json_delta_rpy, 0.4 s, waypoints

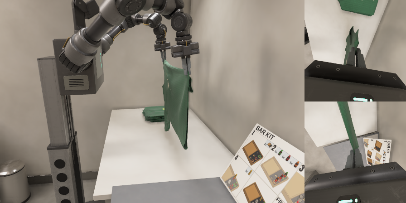R 556 -320 1334, 14 0 -99, 99 2 14, 4. L 550 306 1332, 14 0 -99, 99 1 14, 5. Base. Camera 315 -1234 1470, 9 96 -27, 100 -10 -2

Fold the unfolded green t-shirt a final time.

{"right": {"position": {"x": -5.0, "y": -0.2, "z": -5.9}, "rotation": {"roll": -0.1, "pitch": 0.2, "yaw": 0.0}, "grip": 0.01}, "left": {"position": {"x": -5.2, "y": 0.2, "z": -5.8}, "grip": 0.06}}
